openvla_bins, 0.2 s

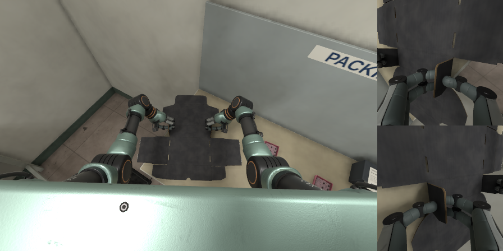R 115 16 870, -49 44 76, -87 -27 -41, 3, tips 0 -14 130, 12 7 132, -12 6 132. L -100 11 871, 49 45 75, -87 23 43, 3, tips 0 13 129, 12 -7 132, -12 -8 132. Base. Head 2 62. Camera 1629, 0 -47 -89

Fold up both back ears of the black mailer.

121 127 124 131 119 132 17 128 125 128 128 131 128 128 131 128 135 128 124 130 136 124 16 128 131 128 128 125 128 128 125 128 128 128 128 128 128
